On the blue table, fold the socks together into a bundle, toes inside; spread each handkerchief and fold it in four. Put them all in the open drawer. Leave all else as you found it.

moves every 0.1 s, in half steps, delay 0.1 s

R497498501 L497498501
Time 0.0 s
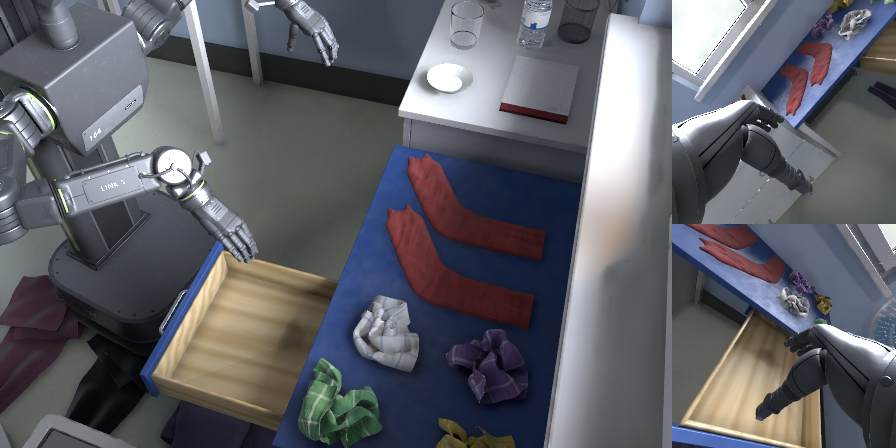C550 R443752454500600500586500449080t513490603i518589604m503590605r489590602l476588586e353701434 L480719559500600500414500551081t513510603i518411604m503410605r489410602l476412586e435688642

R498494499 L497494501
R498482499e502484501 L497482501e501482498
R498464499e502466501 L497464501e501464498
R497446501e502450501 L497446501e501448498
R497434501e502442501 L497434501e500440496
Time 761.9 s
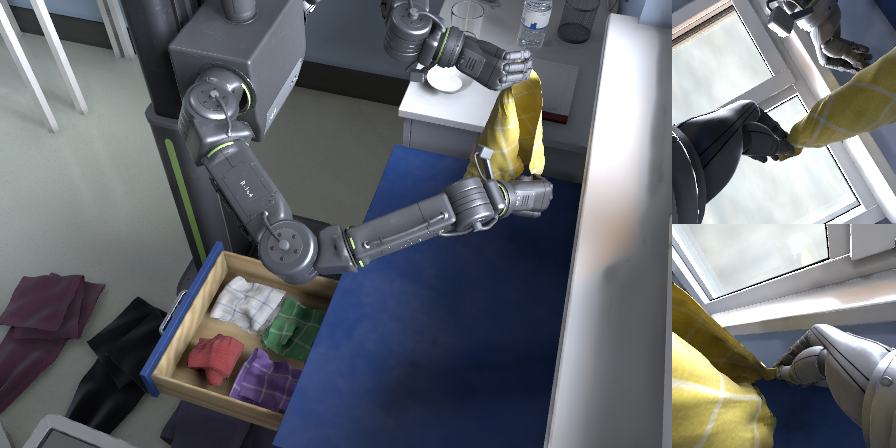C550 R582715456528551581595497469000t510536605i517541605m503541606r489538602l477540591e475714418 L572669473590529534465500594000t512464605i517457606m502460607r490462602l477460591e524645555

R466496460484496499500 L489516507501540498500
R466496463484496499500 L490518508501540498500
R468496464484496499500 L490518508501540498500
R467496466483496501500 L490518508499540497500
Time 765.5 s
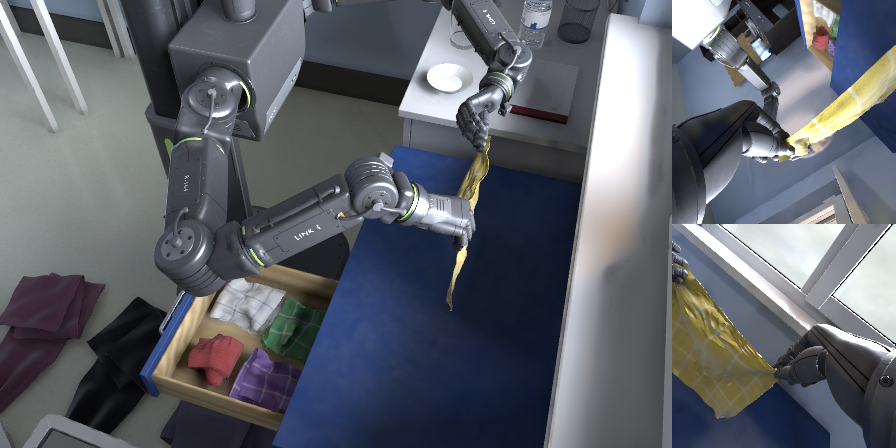C550 R543708422527595515596474491000t510536605i517541605m503541606r489538602l477540591e440699406 L561708472510514402599500510000t512465606i517457606m502460606r490462602l477460591e548686583

hold
hold
hold
hold
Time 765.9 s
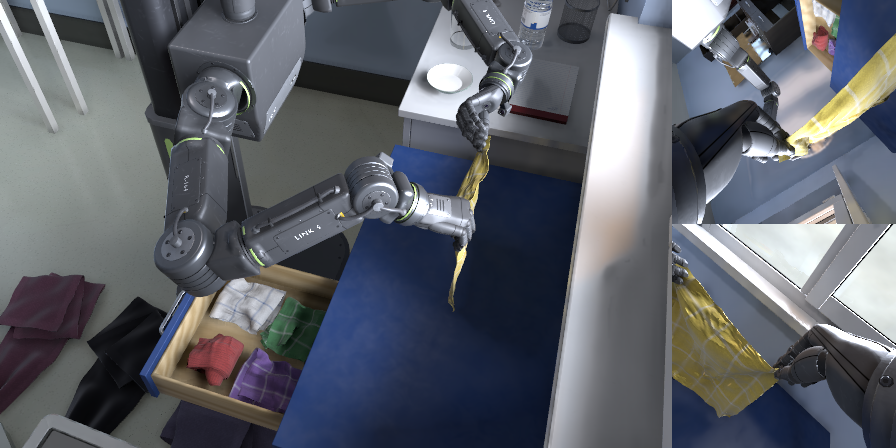C550 R543708422527595515596474491000t510536605i517541605m503541606r489538602l477540591e440699406 L561708472510514402599500510000t512465606i517457606m502460606r490462602l477460591e548686583

hold
hold
hold
hold
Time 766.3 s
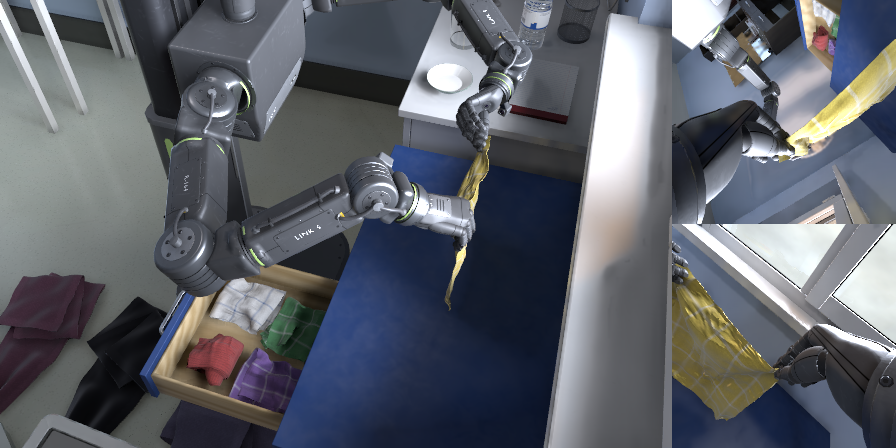C550 R543708422527595515596474491000t510536605i517541605m503541606r489538602l477540591e440699406 L561708472510514402599500510000t512465606i517457606m502460606r490462602l477460591e548686583

hold
hold
hold
hold
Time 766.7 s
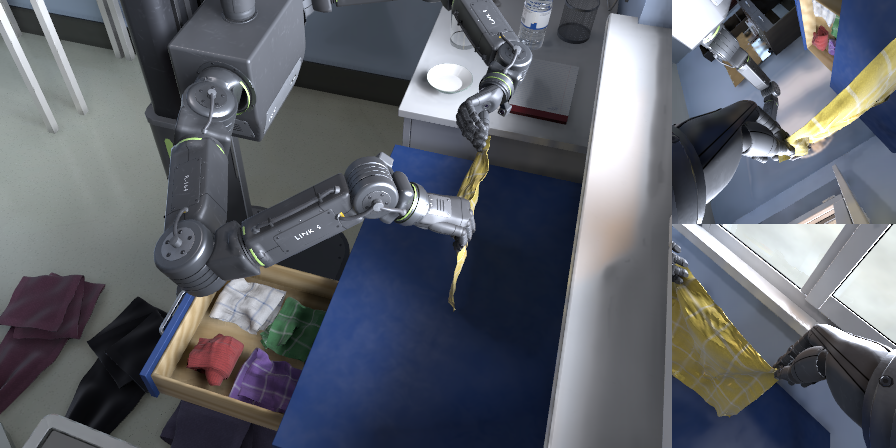C550 R543708422527595515596474491000t510536605i517541605m503541606r489538602l477540591e440699406 L561708472510514402599500510000t512465606i517457606m502460606r490462602l477460591e548686583

R511498497498500499500 L511498497500500493500
R525498490497502501500 L526498492501500487500
R547498482496502500500 L548498487502500478500
R563500478494502501500 L563500482502500473500
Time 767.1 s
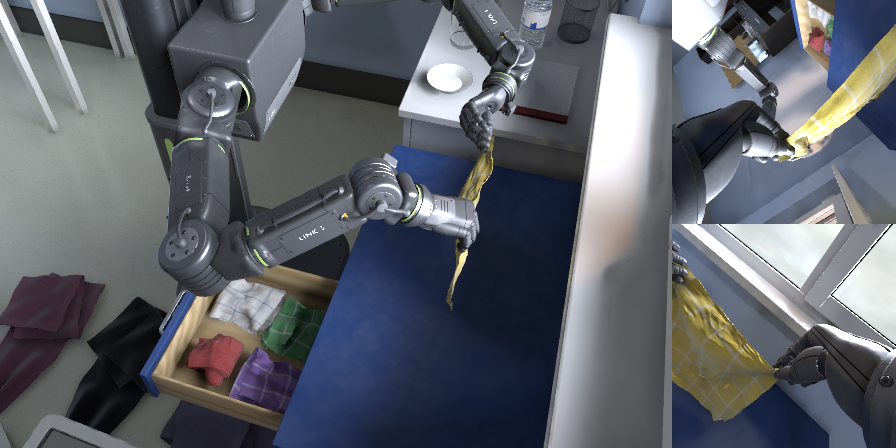C550 R546707421527595514596474491000t510536605i517541605m503541606r489538602l477540591e441700406 L563708471511514402599495510000t512465606i517457606m502460606r490462602l477460591e548686582

R571502476 L572500479505496473500
R574504475494502499500e572502514 L573504477506494475500
R564516480494502499500 L561514481509492477500
R546530486491502499500 L543530487510494480500
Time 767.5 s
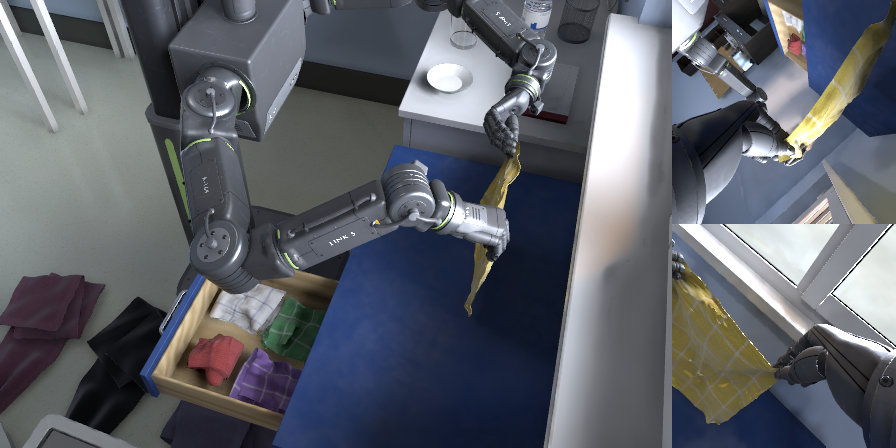C550 R557708416526596512596475491000t510536605i517541605m503541606r489538602l477540591e453701407 L575709467514515402598481511000t511465606i517457606m502460606r490462602l477460591e548685573

R513546498 L513544498509498482500
R483554508 L483554508509504482500
R459558517 L459556517509512485500
R446556523498500499500 L447556521511518486500
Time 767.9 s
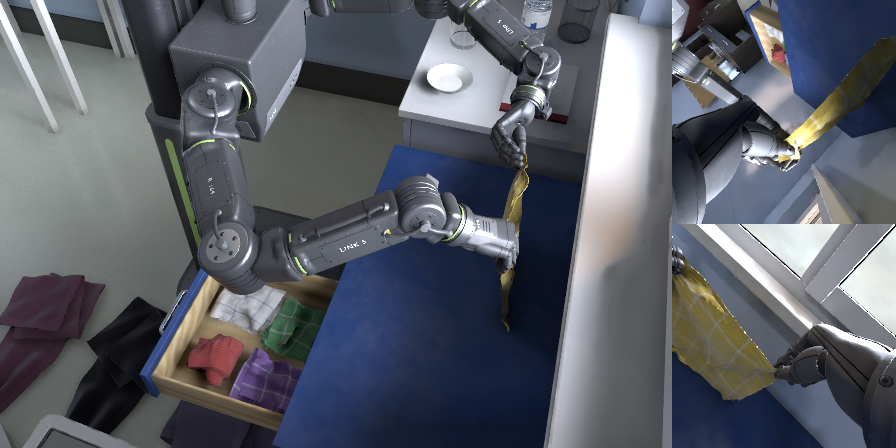C550 R560716415527596508596474491000t510536605i517541605m503541606r489538602l477540591e455702408 L577716467516518403595470510000t511465606i517457606m502460606r490462602l477460591e547687568

R441556523 L444556522513524487500
R441558523497500501500 L444556522512526488500
R444558522497502501500 L444558522512524488500
R443558524 L444558522511522490500e502504501
